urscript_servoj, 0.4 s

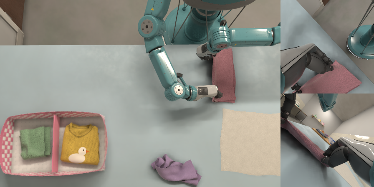R joints 63 22 -58 53 124 -65 -90, 569 -50 813, 0 53 -85, 0 85 53, 0, tips 17 36 124, 22 51 126, 3 50 126. L joints 80 -1 -88 89 70 -87 -1, 384 -56 814, -1 53 -85, -1 85 53, 0, tips 14 -33 125, 21 -47 125, 3 -46 124. Torso joints 243. Base. Camera 858 -382 2042, -23 0 -97, 1 100 0
servoj([1.1076, 0.3862, -1.0039, 0.9305, 2.1689, -1.1308, -1.5658]) # right
rq_move(255) # right
set_thumb([0.017, 0.036, 0.124]) # right
set_index([0.022, 0.051, 0.126]) # right
set_middle([0.003, 0.050, 0.126]) # right
servoj([1.3987, -0.0165, -1.5371, 1.5470, 1.2171, -1.5145, -0.0091]) # left
rq_move(255) # left
set_thumb([0.014, -0.033, 0.125]) # left
set_index([0.021, -0.047, 0.125]) # left
set_middle([0.003, -0.046, 0.124]) # left
set_torso([0.243])
set_base([0.000, 0.000, 0.0000])

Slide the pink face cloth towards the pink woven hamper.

servoj([1.0948, 0.4013, -0.9816, 0.8799, 2.1771, -1.1817, -1.6193]) # right
set_thumb([0.019, 0.067, 0.110]) # right
set_index([0.018, 0.028, 0.114]) # right
set_middle([0.005, 0.039, 0.120]) # right
servoj([1.3786, -0.0931, -1.5502, 1.4451, 1.1971, -1.4876, -0.0287]) # left
set_thumb([0.019, -0.069, 0.109]) # left
set_index([0.018, -0.027, 0.114]) # left
set_middle([0.005, -0.039, 0.120]) # left
